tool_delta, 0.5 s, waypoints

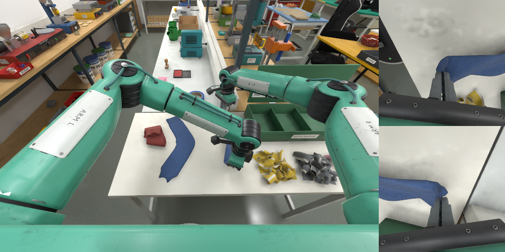R 184 548 592, 2 100 -5, -45 5 89, 3. L 178 548 274, 3 100 5, 45 -6 89, 3. Base. Head 0 49. Camera 631, 0 75 66, 100 0 0

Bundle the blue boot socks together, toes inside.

R509501450500500500497 L508498450500500500503 B500500500
